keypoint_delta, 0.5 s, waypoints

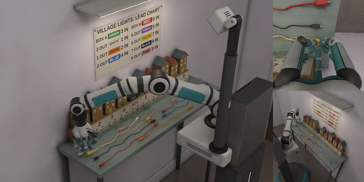R -242 1314 1677, 13 99 -1, -99 13 10, 23, tips 0 -20 146, 17 -5 145, 11 15 145, -12 15 145, -17 -5 145. Base. Camera 2229, 1 50 86, 100 -1 0

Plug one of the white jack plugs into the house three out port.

R483495516523495467479504513t500487501i515495502m508512502r493511502l485494502 B500500500
